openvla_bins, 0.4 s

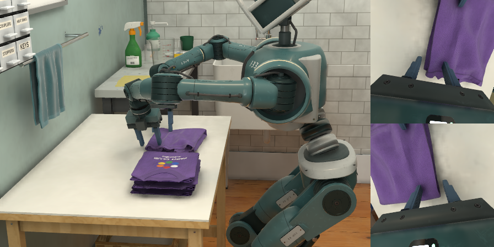R -84 20 2078, 4 100 -3, -97 5 25, 52. L -119 62 1943, 20 82 54, 96 -6 -26, 52. Base. Camera 1406, -2 -96 -29

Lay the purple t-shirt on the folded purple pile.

128 131 128 128 128 128 120 128 130 130 128 128 128 120 128 128 128
